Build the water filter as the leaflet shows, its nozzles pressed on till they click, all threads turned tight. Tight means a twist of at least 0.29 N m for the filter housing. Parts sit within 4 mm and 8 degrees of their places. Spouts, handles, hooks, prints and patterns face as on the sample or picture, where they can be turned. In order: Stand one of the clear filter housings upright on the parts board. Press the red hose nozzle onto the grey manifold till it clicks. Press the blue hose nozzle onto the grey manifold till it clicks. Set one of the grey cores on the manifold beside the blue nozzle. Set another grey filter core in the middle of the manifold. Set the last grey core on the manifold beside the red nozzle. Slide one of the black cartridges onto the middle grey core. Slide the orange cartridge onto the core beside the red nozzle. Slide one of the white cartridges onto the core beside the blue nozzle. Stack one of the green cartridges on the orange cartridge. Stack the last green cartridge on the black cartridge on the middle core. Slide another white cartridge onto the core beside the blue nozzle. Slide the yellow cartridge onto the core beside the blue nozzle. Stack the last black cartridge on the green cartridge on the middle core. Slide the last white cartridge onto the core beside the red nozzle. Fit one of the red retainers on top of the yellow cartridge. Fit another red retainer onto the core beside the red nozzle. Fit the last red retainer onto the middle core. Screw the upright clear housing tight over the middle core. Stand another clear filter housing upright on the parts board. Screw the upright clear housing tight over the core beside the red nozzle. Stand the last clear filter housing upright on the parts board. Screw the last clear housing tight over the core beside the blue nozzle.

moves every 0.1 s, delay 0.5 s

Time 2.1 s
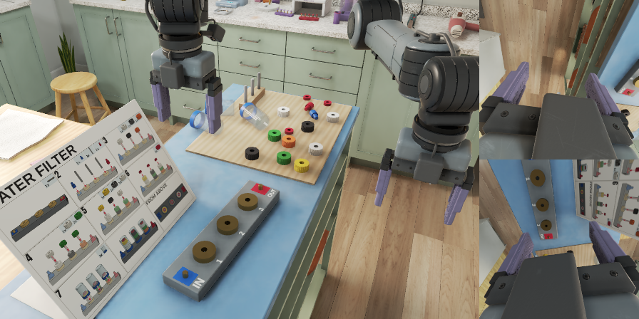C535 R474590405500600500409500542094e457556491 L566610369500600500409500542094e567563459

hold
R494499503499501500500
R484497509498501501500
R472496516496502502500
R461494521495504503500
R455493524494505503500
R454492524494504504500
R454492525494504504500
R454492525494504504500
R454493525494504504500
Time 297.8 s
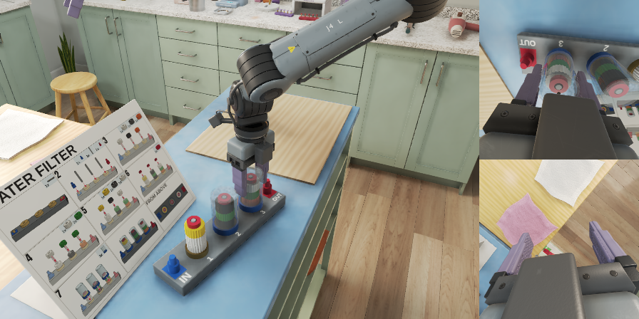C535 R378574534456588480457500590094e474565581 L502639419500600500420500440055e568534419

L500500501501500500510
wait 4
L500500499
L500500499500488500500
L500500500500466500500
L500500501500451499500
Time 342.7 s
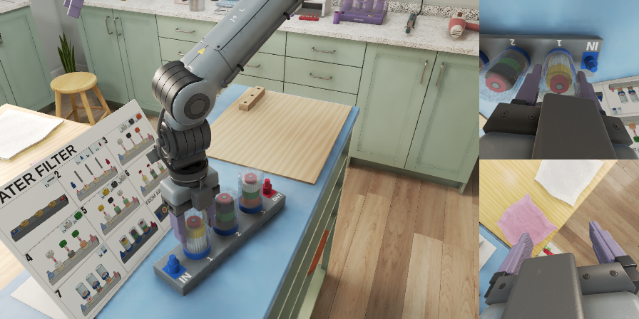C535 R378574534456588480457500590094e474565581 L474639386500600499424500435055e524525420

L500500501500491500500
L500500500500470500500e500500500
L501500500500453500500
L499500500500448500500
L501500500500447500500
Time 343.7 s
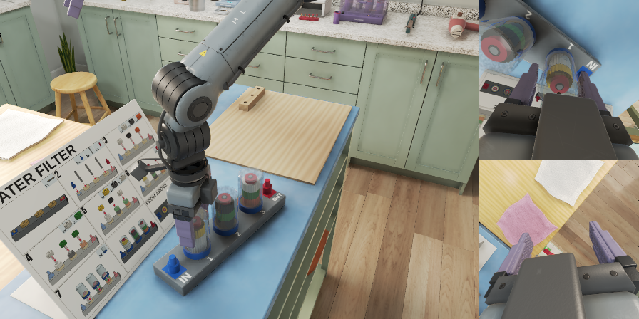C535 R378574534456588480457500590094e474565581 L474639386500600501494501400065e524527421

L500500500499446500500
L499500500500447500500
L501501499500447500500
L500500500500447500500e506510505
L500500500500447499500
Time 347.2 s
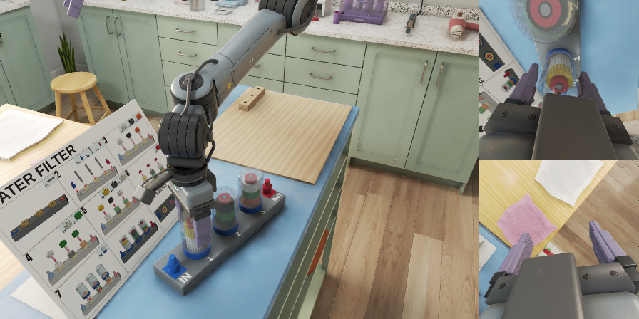C535 R378574534456588480457500590094e474565582 L475639386500600501569500427065e519550454

L499500502500477499500
L500500501
L501500500500500500500
L500500499500500500480
L500500500
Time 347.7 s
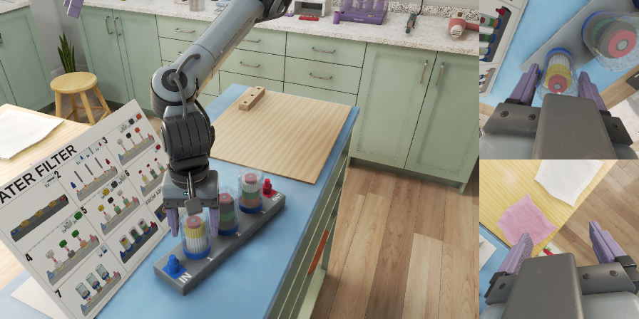C535 R378574534456588480457500590094e474565582 L475639386500600501600500508065e509542451

hold
hold
hold
hold
hold
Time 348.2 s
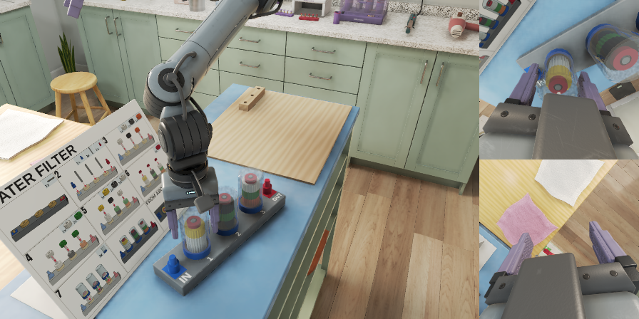C535 R378574534456588480457500590094e474565582 L474639386500600501598499521065e506539449

hold
L500500500500523500500e500499499
L500500500500546500500
L500500500500553500500
L500500500500554500500
L500500500500554500500
L500500500501553500500
L500500500501553500500e517514505
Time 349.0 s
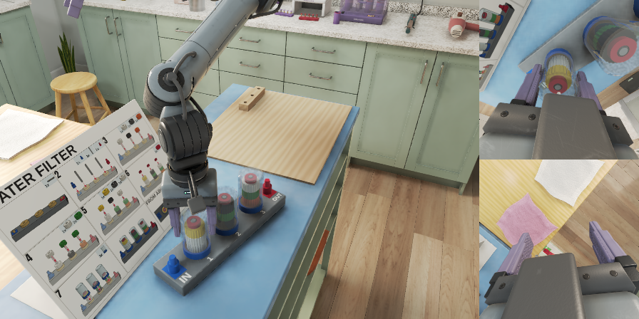C535 R378574534456588480457500590094e474565582 L475639386501600500600499497056e506539449

L500500500501554500500
L500500500501554500500
L500500500501554500500
L500500500501554500500
L500500500501553500500
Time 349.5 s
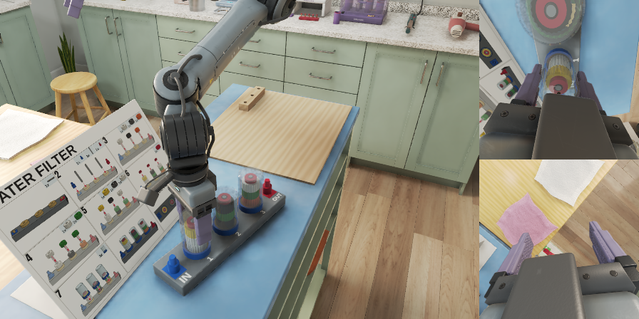C535 R378574534456588480457500590094e474565581 L475639386501600500541500409055e513546453

L500500500501553500500
L500500500501553500500
L500500500501553499500
L500500501501553499500
L500500501501554499500
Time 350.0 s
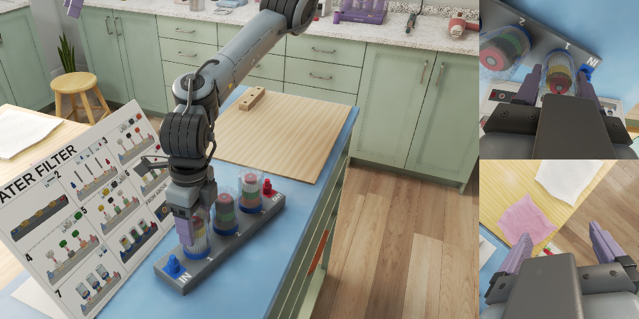C535 R378574534456588480457500590094e474565581 L475639386500600500443500418055e523552454

L500500501501554499500
L500500501501553499500e509495483
L500500501501553499500
L500500500500554499500
L500500500500554499500
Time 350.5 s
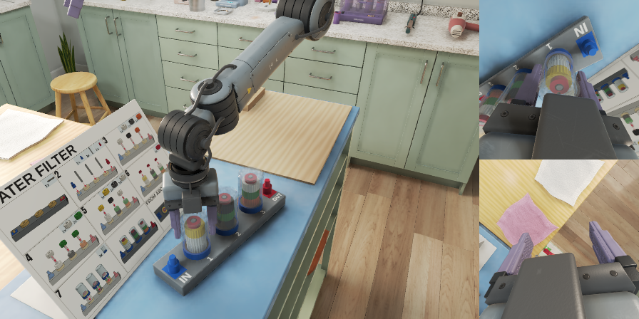C535 R378574534456588480457500590094e474565581 L475639386500600500400500506055e530554451

L500500500500553499500
L500500500500553499500
L500501500500553499500
L500501500500553500500
L500501500500553500500
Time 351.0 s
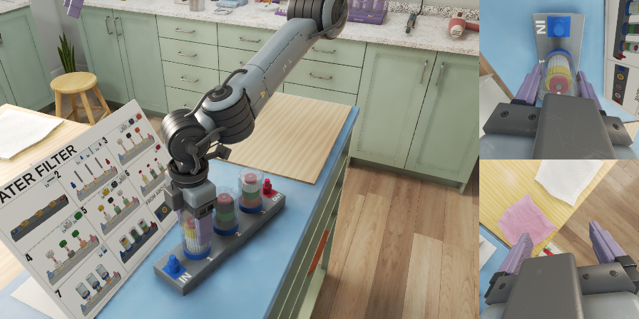C535 R378574534456588480457500590094e474565581 L474639386500600500453499588055e534551442

L500501500500554500500
L500501500500553500500
L500501500500553500500
L500501500500554500500
L500501500500553500500
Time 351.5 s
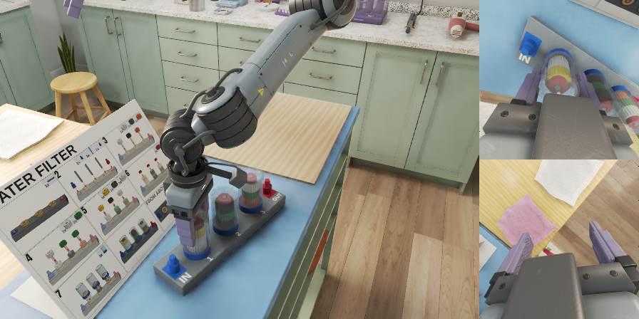C535 R378574534456588480457500590094e474565581 L474639386500600501550499586055e533543432

L500501500500553500500
L500501500500554500500
L500501500500554500500
L500501500501553500500
L500501500501553500500
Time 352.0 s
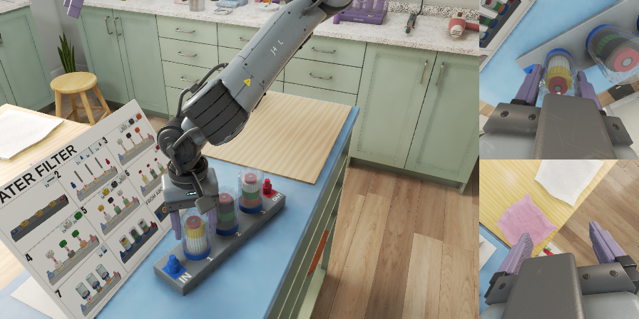C535 R378574534456588480457500590094e474565582 L475639386501600500600499502055e530537426

L500501500501553500500
L500501500501548500500
L500501500501541500500
L500501501501530500500
L500501501501521500500
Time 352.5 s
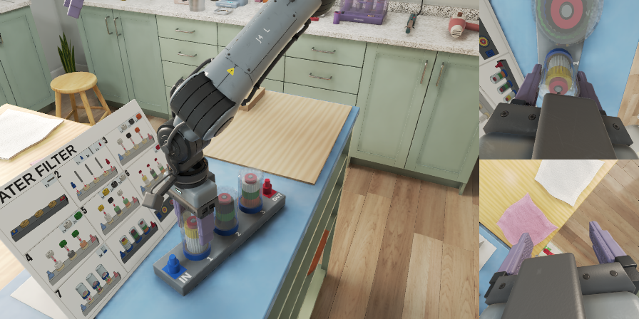C535 R378574534456588480457500590094e474565582 L475640386501600500554500416055e527532423

L500500501501516500500
L500500501501512500500
L500500501501513500500
L499500501501514500500
hold
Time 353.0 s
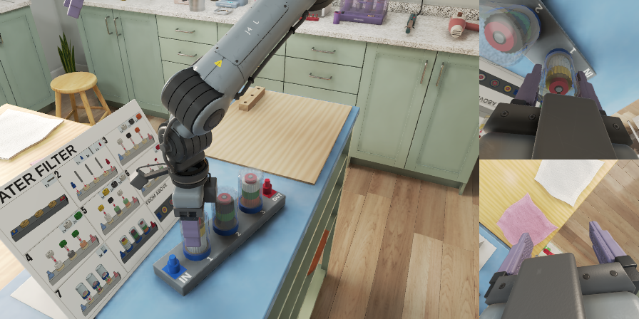C535 R378574534456588480457500590094e474565582 L475640386500600500494500400055e525530422

hold
L498501501500502500500
L500501500500501500511
L500501500500500500500
hold
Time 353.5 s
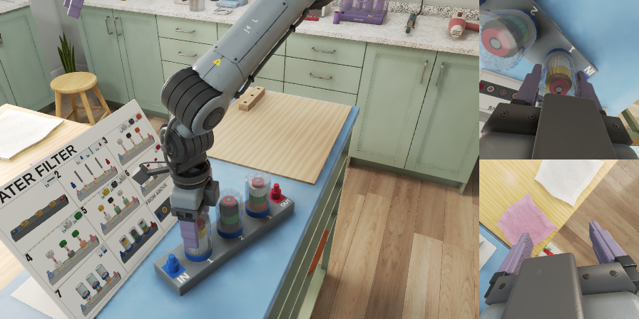C535 R378574534456588480457500590094e474565581 L475640385500600500478500402055e525529422

hold
hold
hold
hold
hold
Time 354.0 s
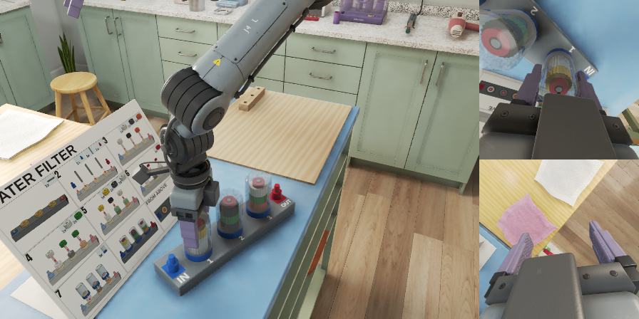C535 R378574534456588480457500591094e474565582 L476640385500600500478500402066e525530422

L500491500
L500481500
L501469499
L500461502
L503461511
L507467521500500500528
